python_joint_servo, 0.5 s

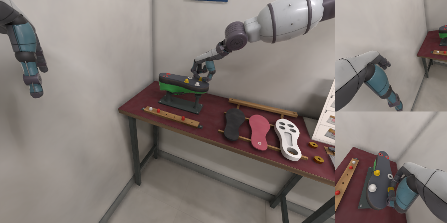R joints 107 67 -122 108 55 -36 49, 660 -357 157, -2 0 -100, 98 21 -2, 2, tips 25 42 133, 27 73 135, 8 56 79. L joints 34 31 -3 136 32 -115 26, 537 269 336, 0 0 -100, -100 0 0, 119, tips 21 13 152, 30 -130 154, 6 -130 154. Torso joints 553. Base. Camera 86 195 497, 69 -43 -58, -50 -86 4
right.servo_j([1.865, 1.167, -2.122, 1.882, 0.962, -0.628, 0.852])
right.gripper.move(0.002)
right.move_thumb(0.025, 0.042, 0.133)
right.move_index(0.027, 0.073, 0.135)
right.move_middle(0.008, 0.056, 0.079)
left.servo_j([0.591, 0.533, -0.047, 2.375, 0.562, -2.010, 0.451])
left.gripper.move(0.119)
left.move_thumb(0.021, 0.013, 0.152)
left.move_index(0.030, -0.130, 0.154)
left.move_middle(0.006, -0.130, 0.154)
torso.move(0.553)
base.move(0.000, 0.000, 0.000)

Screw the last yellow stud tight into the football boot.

right.servo_j([1.756, 1.051, -1.996, 1.944, 0.739, -1.246, 1.779])
right.gripper.move(0.000)
right.move_thumb(0.028, 0.057, 0.126)
right.move_index(0.030, 0.060, 0.129)
left.servo_j([0.587, 0.533, -0.048, 2.371, 0.560, -2.006, 0.449])
torso.move(0.554)
